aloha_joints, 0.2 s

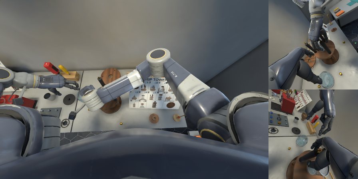R joints -23 69 -98 87 29 -69 79, 295 251 267, 5 4 -100, 71 70 6, 42, tips 15 18 125, 24 75 125, 6 75 125, -10 40 66, -22 39 59. L joints 101 77 -99 96 116 -74 -82, 332 370 313, 2 -5 -100, -34 94 -6, 88, tips 15 5 125, 23 -99 126, 6 -98 126, -10 -40 66, -21 -39 60. Torso joints 770. Base. Head -3 66. Camera 92 0 828, 41 -2 -91, -5 -100 0
[1.768, 1.344, -1.722, 1.680, 2.027, -1.291, -1.430, 0.92, 0.015, 0.005, 0.125, 0.023, -0.099, 0.126, 0.006, -0.098, 0.126, -0.010, -0.040, 0.066, -0.021, -0.039, 0.060, -0.405, 1.211, -1.719, 1.512, 0.506, -1.205, 1.383, 0.44, 0.015, 0.018, 0.125, 0.024, 0.075, 0.125, 0.006, 0.075, 0.125, -0.010, 0.040, 0.066, -0.022, 0.039, 0.059, 0.770, 0.000, 0.000, 0.000, -0.051, 1.150]

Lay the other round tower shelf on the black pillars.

[1.768, 1.343, -1.723, 1.680, 2.025, -1.291, -1.430, 0.92, 0.016, 0.004, 0.125, 0.024, -0.101, 0.125, 0.006, -0.098, 0.126, -0.010, -0.040, 0.066, -0.021, -0.039, 0.060, -0.400, 1.264, -1.670, 1.555, 0.567, -1.259, 1.352, 0.44, 0.015, 0.018, 0.125, 0.024, 0.075, 0.125, 0.006, 0.075, 0.125, -0.010, 0.040, 0.065, -0.021, 0.039, 0.059, 0.771, 0.000, 0.000, 0.000, -0.050, 1.150]
